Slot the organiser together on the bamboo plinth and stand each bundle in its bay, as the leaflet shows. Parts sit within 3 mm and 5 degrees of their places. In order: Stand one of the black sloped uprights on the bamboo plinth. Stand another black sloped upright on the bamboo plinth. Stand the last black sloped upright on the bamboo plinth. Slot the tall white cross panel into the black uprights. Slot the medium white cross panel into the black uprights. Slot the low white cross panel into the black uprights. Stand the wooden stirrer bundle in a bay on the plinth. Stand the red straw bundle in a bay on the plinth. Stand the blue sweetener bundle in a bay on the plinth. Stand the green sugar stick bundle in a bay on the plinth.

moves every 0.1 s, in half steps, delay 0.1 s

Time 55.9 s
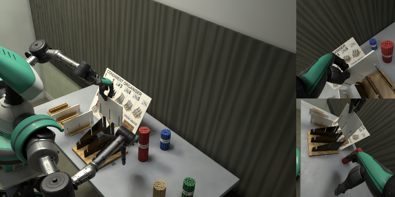C535 R484748497500600500507500600096t515488623i521606624m504606625r487607622l472604602e437700404 L457723568505600499425503434000t516461624i524446625m507447625r490460560l480462554e370681608

hold
hold
L498506496501504498500e497498501
L498516492504508498500e496500502
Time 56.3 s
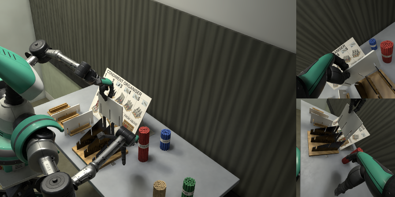C535 R484748497500600500507500600096t515488623i521606624m504606625r487607622l472604602e437700404 L457723568506600499425503434000t516461624i524446625m507447625r490460560l480462554e369681608

L500522493504508498500e498504503
L500524496503506499500
L498522499
L498524499
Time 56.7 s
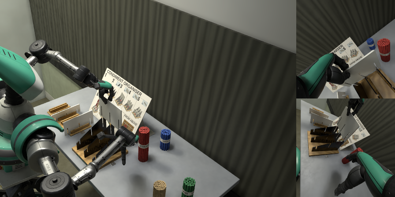C535 R484748497500600500507500600096t515488623i521606624m504606625r487607622l472604602e437700404 L457728566507600501421506438000t516461624i524446625m507447625r490460560l480462554e370682609

L500530500
L500538500
L500542500
L498544499
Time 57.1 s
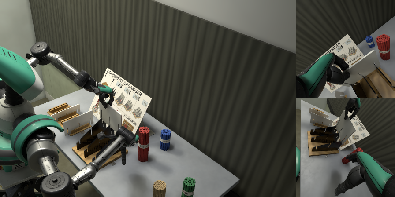C535 R484748497500600500507500600096t515488623i521606624m504606625r487607622l472604602e437700404 L457735566507600501421506438000t516461624i524446625m507447625r490460560l480462554e371686610

L498538499
L500528500e502506501
L499516502
L499506502
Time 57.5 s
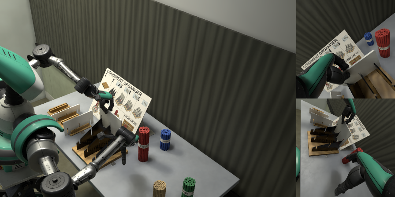C535 R484748497500600500507500600096t515488623i521606624m504606625r487607622l472604602e437700404 L457743566507600501421506439000t516461624i524446625m507447625r490460560l480462554e371688610

hold
hold
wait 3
L501504498501500498500
L502512497503500499500
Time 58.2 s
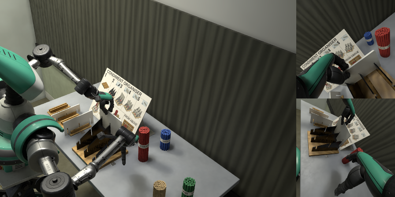C535 R484748497500600500507500600096t515488623i521606624m504606625r487607622l472604602e437700404 L457744566507600501421506438000t516461624i524446625m507447625r490460560l480462554e371688610

L499516497
L498518499
L500526500
L500536500
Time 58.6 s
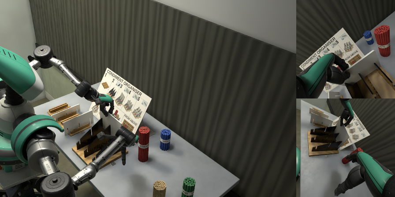C535 R484748497500600500507500600096t515488623i521606624m504606625r487607622l472604602e437700404 L458748566507600502421507438000t516461624i524446625m507447625r490460560l480462554e373690610

L498542499
L498542499e508516498
L500542500e508516498
L500538500e504512500
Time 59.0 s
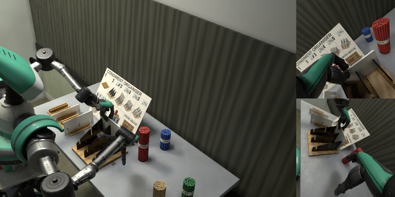C535 R484748497500600500507500600096t515488623i521606624m504606625r487607622l472604602e437700404 L458757566507600502422507438000t516461624i524446625m507447625r490460560l480462554e374694610

L497530501
L497518501
hold
hold
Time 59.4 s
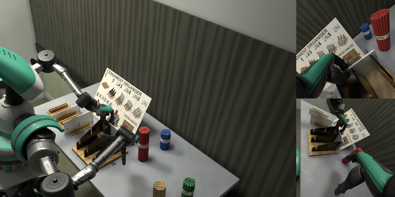C535 R484748497500600500507500600096t515488623i521606624m504606625r487607622l472604602e437700404 L457763566507600502421507438000t516461624i524446625m507447625r490460560l480462554e375696610

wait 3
Lt498508500i500496501m501495500l499500500
Lt498506499
Lt499505499i500495501
L500500500t499505499i500495500m501495500l501500500
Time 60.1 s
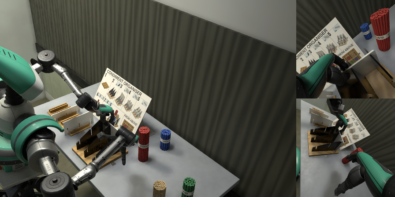C535 R484748497500600500507500600096t515488623i521606624m504606625r487607622l472604602e437700404 L457763566507600502421507438008t515466623i524443626m508443625r490460560l478462554e375696610

Lt499502500i499496500m499497500
Lt499500501i498499499m498499500
hold
Li498501500m498501500
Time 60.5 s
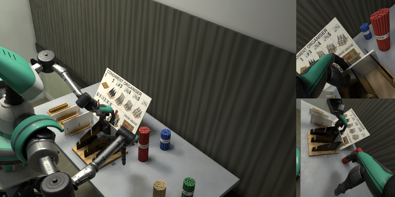C535 R484748497500600500507500600096t515488623i521606624m504606625r487607622l472604602e437700404 L457763566507600502421507438013t514468623i523439626m507440625r490460560l479462554e375696610

Li499501500m498500500
hold
Lm498500500
Lm499500500
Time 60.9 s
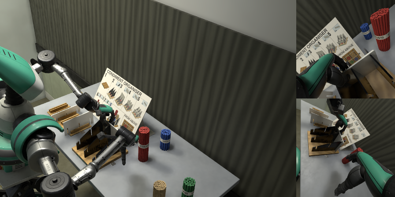C535 R484748497500600500507500600096t515488623i521606624m504606625r487607622l472604602e437700404 L457763566507600502421507438011t514467624i521441625m505441625r490460560l479462554e375696610

L500498500t501503500i502496500m502496500r500500502l500499504
L500486500t501507500i502492500m502492500
L500468500l500499504
L496442502500504500500r500500502l500499503
L489426507500510500500
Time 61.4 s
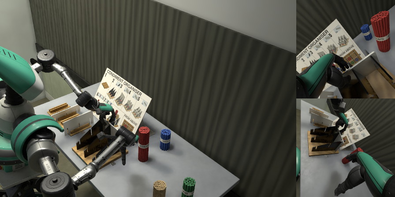C535 R484748497500600500507500600096t515488623i521606624m504606625r487607622l472604602e437700404 L458758566507600502421507439025t514473624i523433625m506433625r490460562l478461558e373693610

L473434519499526502500r500500502
L458458529498542503500r500500502e415484543
L449488535499552502500r500500502
L447512539499554502500
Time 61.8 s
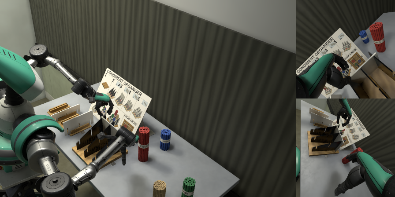C535 R484748497500600500507500600096t515488623i521606624m504606625r487607622l472604602e437699404 L451746571507600501409506459026t514474624i523433625m506433625r490460565l478461560e357690618

L447528539498556503500
L448528537497556505500
L448528537500556504500
L447528539501556503500
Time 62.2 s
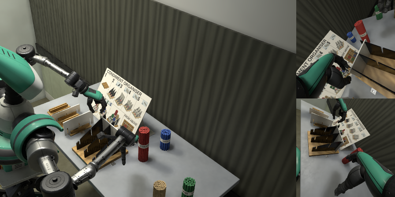C535 R484748497500600500507500600096t515488623i521606624m504606625r487607622l472604602e437699404 L440752580504600498400504499026t514474624i523433625m506433625r490460566l478461560e337697624

L447528539501554503500
L449528540501554503500
L449528540501556503500
L450528538501556503500
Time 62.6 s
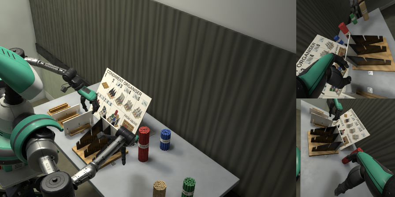C535 R484748497500600500507500600096t515488623i521606624m504606625r487607622l472604602e437699404 L428758589502600499408502538026t514474624i523433625m506433625r490460566l478461560e324704625

L451526536501554503500
L455524534502550501500
L466518527500538500500
L479512516499524502500
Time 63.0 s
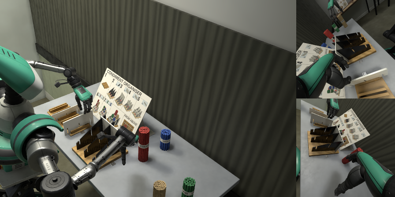C535 R484748497500600500507500600096t515488623i521606624m504606625r487607622l472604602e437699404 L418763597501600499428501570026t514474624i523433625m506433625r490460566l478461560e319708624

L491506508502512501500
L496502502
hold
hold
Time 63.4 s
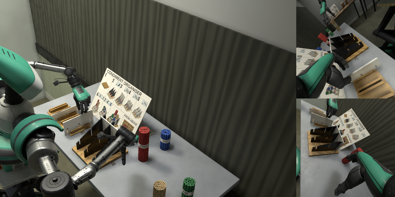C535 R484748497500600500507500600096t515488623i521606624m504606625r487607622l472604602e437699404 L416765598501600500434501575026t514474624i523433625m506433625r490460566l478461560e319708624

hold
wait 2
L499510502t501496500i500505500m500505500
L499522502e506500501
L499538502i500505500m500505500e506504501
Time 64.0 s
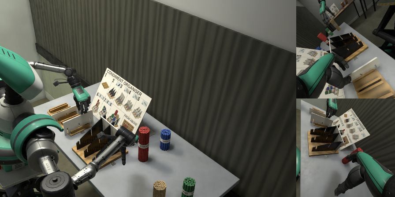C535 R484748497500600500507500600096t515488623i521606624m504606625r487607622l472604602e437700404 L416767598501600500434500575020t515471624i523436625m506436625r490460566l478461560e319708625

L499546502t500497501i500505500m500505500
L499540502500500500500i500505500m500505500
L500528500t500497500i500505500m500505500
L500514500t500494500i500505500m500505500
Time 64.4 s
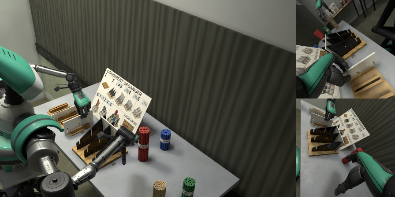C535 R484748497500600500507500600096t515488623i521606624m504606625r487607622l472604602e437700404 L416776599500600500434500575012t515468625i523442626m506442625r490460566l478461560e320711625

Lt500494500i500505500m500505500
Lt500495500i500506500m500505500
Lt500494500i500505500m500505500
Lt500495498i500502499m500502499
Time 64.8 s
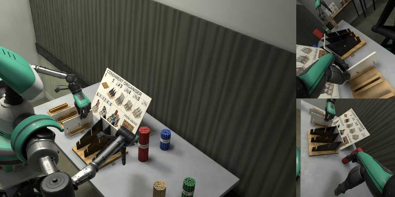C535 R484748497500600500507500600096t515488623i521606624m504606625r487607622l472604602e437700404 L416776599500600500434500575003t515464625i524446626m506446626r490460566l478461560e320711625

Lt501486495i499505497m500505497r500500498l501500498
Lt502478490i498509495m499509494r500500497
Lt503477490i497511495m499510494l501500497
Li497512495m499511494r500500497
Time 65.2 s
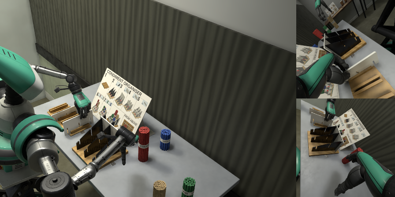C535 R484748497500600500507500600096t515488623i521606624m504606625r487607622l472604602e437700404 L416776599500600500434500575000t515462624i524447625m506447625r490460564l479460558e320711625

Lr500500497l501500497
hold
Lr500500497l500500498
Ll501502499
Lt502478491
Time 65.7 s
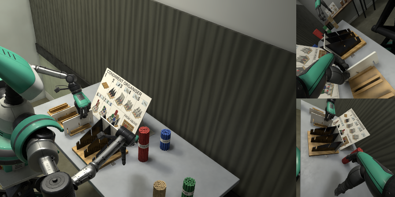C535 R484748497500600500507500600096t515488623i521606624m504606625r487607622l472604602e437700404 L416776599500600500434500575000t515461624i524447625m506447625r490460559l479461555e320711625

hold
Lr500499499l501500500
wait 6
L500484500
L500466500
L500440500
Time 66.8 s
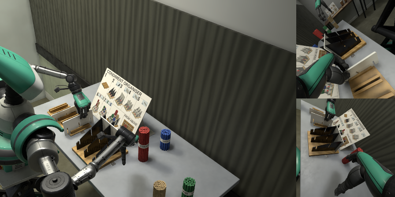C535 R484748497500600500507500600096t515488623i521606624m504606625r487607622l472604602e437700404 L416774599500600500434500575000t515462624i524447625m506447625r490460559l480462554e319710625

L502422497500498500500
L510420483499484502500e496472500
L519432467499468502500e498466499
L526448455499454502500
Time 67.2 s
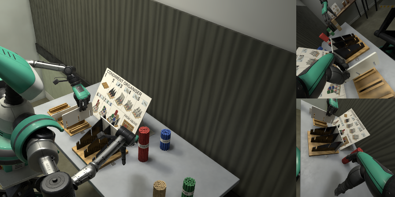C535 R484748497500600500507500600096t515488623i521606624m504606625r487607622l472604602e437700404 L417759596500600500428500569000t515461624i524447625m506447625r490460559l480462554e319705624

L532460449498446499500
L532468445498444499500
L534466446498444499500
L534466446498442499500
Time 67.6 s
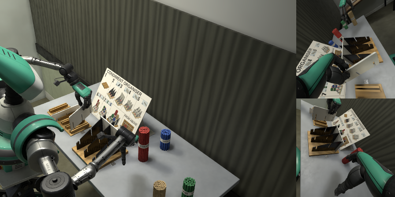C535 R484748497500600500507500600096t515488623i521606624m504606625r487607622l472604602e437700404 L424750585500600499407501537000t515461624i524447625m506447625r490460559l480462554e323699624

L534468446498442499500
L534466446498442499500e573450489
L533466447500442500500e582442483
L533466447501442498500
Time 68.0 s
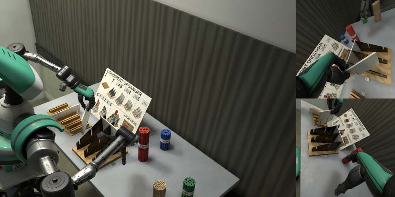C535 R484748497500600500507500600096t515488623i521606624m504606625r487607622l472604602e437700404 L432743573502600498400502495000t515461624i524447625m506447625r490460559l480462554e338688622

L533466447499444497500
L533466447499444497500
L535470448501444498500e597448441
L530498453501450498500e591464439
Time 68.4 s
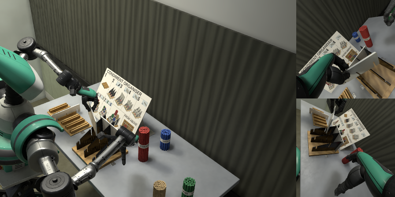C535 R484748497500600500507500600096t515488623i521606624m504606625r487607622l472604602e437700404 L439736561504600498411503455000t515461624i524447625m506447625r490460559l480462554e359678613

L525526461501460498500e578488448
L515536479501476498500e551500467
L504530493
L497518501
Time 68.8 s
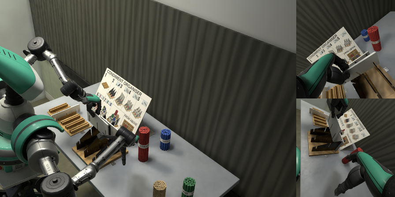C535 R484748497500600500507500600096t515488623i521606624m504606625r487607622l472604602e437700404 L443741554504600500425503434000t515461624i524447625m506447625r490460559l480462554e370677605

L497510501
hold
hold
hold
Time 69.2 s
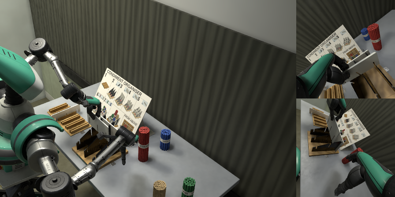C535 R484748497500600500507500600096t515488623i521606624m504606625r487607622l472604602e437700404 L443743554505600500424503435000t515461624i524447625m506447625r490460559l480462554e371677605

hold
hold
L500508500497498501500
L503518499496498500500
L504524498
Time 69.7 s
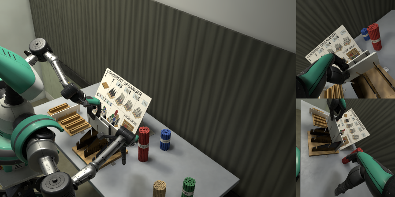C535 R484748497500600500507500600096t515488623i521606624m504606625r487607622l472604602e437700404 L443744554504600499425502434000t515461624i524447625m506447625r490460559l480462554e371678606

L501524498498500499500
L500522500
L500522500
L500530500
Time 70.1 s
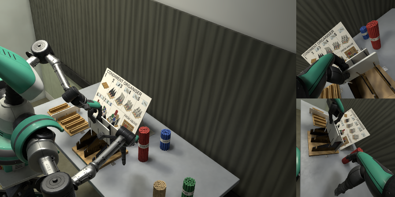C535 R484748497500600500507500600096t515488623i521606624m504606625r487607622l472604602e437700404 L444749554505600497425502434000t515461624i524447625m506447625r490460559l480462554e373681606

L498538499
L498536499e507508500
L499528502
L500516500
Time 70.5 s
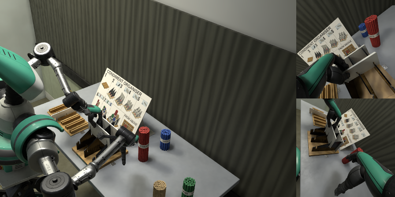C535 R484748497500600500507500600096t515488623i521606624m504606625r487607622l472604602e437700404 L444757554505600497425502434000t515461624i524447625m506447625r490460559l480462554e375684606

L500506500
hold
hold
hold
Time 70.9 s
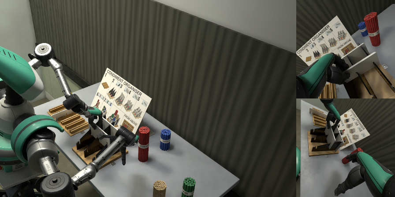C535 R484748497500600500507500600096t515488623i521606624m504606625r487607622l472604602e437700404 L444759554505600498425502434000t515461624i524447625m506447625r490460559l480462554e375684606

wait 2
L498506499
L498512499
L498516499
L500518500
L500528500
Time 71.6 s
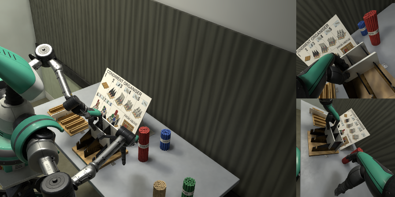C535 R484748497500600500507500600096t515488623i521606624m504606625r487607622l472604602e437700404 L444762553505600498425502434000t515461624i524447625m506447625r490460559l480462554e376686606

L500536500
L500540500
L500538500e513516494
L500530500e510512494
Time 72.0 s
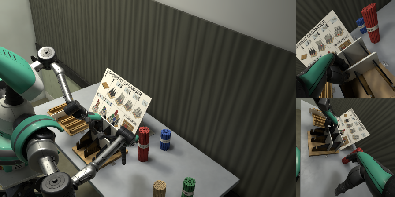C535 R484748497500600500507500600096t515488623i521606624m504606625r487607622l472604602e437700404 L444770553505600497425502434000t515461624i524447625m506447625r490460559l480462554e378690605

L499518502e504504498
Le501500498
L498500499
L498502499
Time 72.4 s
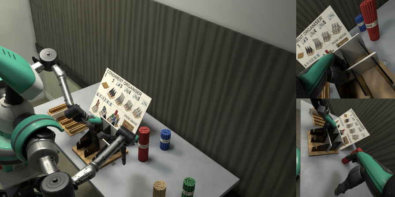C535 R484748497500600500507500600096t515488623i521606624m504606625r487607622l472604602e437700404 L444773553505600498425502434000t515461624i524447625m506447625r490460559l480462554e379691605

hold
hold
hold
Lt499497498i501496501m501495500l499500500
Lt498507499i500496501
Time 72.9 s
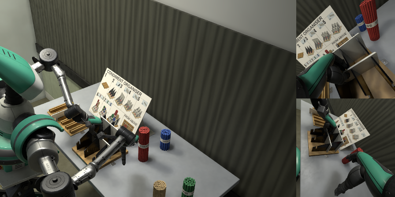C535 R484748497500600500507500600096t515488623i521606624m504606625r487607622l472604602e437700404 L444773553505600498425502434000t515461624i524447625m506447625r490460559l480462554e379691605

Lt499506499i500495501
Lt499507499i499495500m500495500l501500500
Lt499504500i499495500m499498500
Lt499501501i498498500m498499500
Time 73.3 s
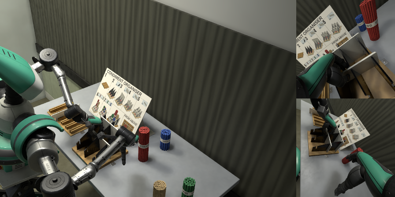C535 R484748497500600500507500600096t515488623i521606624m504606625r487607622l472604602e437700404 L444773553505600497425502434012t514468623i524441626m507441625r490459558l479462554e379691605

Lt499499501i498501499
Lm498500500
hold
Li499500500
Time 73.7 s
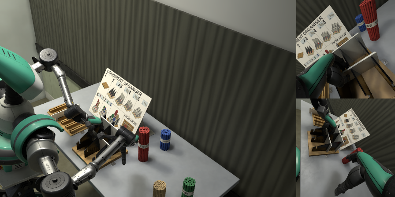C535 R484748497500600500507500600096t515488623i521606624m504606625r487607622l472604602e437700404 L444773553505600497425502434012t513468624i522441625m504440625r490459558l479462554e379691605

hold
hold
L500484500t502506501i503492500m502492500r500501504l500500503
L500466500i503492500
L495440504500504500500
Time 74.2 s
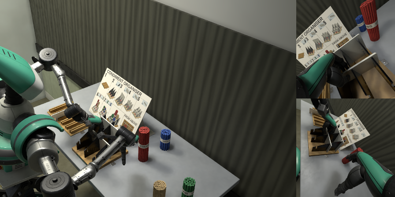C535 R484748497500600500507500600096t515488623i521606624m504606625r487607622l472604602e437700404 L444770553505600497425502434021t514471624i523435625m505435625r490460561l479462556e378689605

L488424514500510500500r500500502l500500502
L473432535500522500500r500500502
L455454557499536502500r500500502e392482555
L444484572499546502500r500500502l500499501e367502562
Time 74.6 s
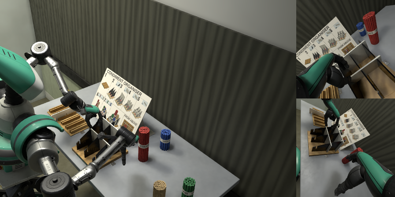C535 R484748497500600500507500600096t515488623i521606624m504606625r487607622l472604602e437700404 L440757559505600497418503444026t515473625i524433625m506432625r490460563l479462558e369684610

L441510577499550502500r500500502e356524557
L440522579499552502500e353538542
L440526576499552502500r500499501l501500501e353540526
L440524576499552502500
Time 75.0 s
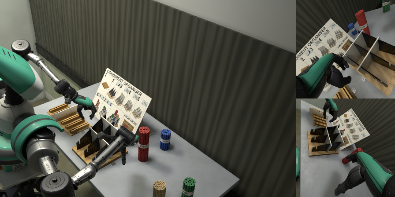C535 R484748497500600500507500600096t515488623i521606624m504606625r487607622l472604602e437700404 L425760579502600497402502482026t515474625i524433625m506432625r490460566l478461559e331690623

L443524578502552501500
L445524579503552499500
L445524579500550500500
L445524579500550500500
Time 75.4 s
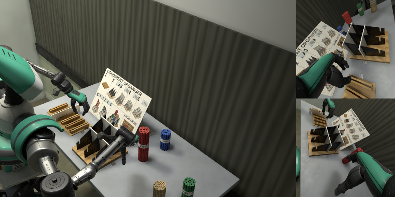C535 R484748497500600500507500600096t515488623i521606624m504606625r487607622l472604602e437700404 L413765597501600497402501519026t515474625i524433625m506432625r490460566l479461560e308699621

L442524580503552499500
L439526580503554499500
L441526581503554499500
L446524577503550499500
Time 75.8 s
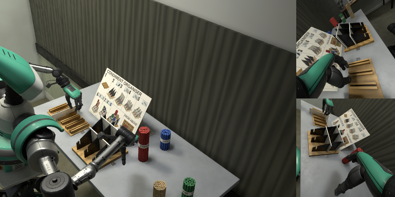C535 R484748497500600500507500600096t515488623i521606624m504606625r487607622l472604602e437700404 L400771614501600499416501554026t515474625i524433625m506432625r490460566l479461560e300706619

L450522570502546501500
L464516551502534501500
L478508529502522501500
L489504515502512501500
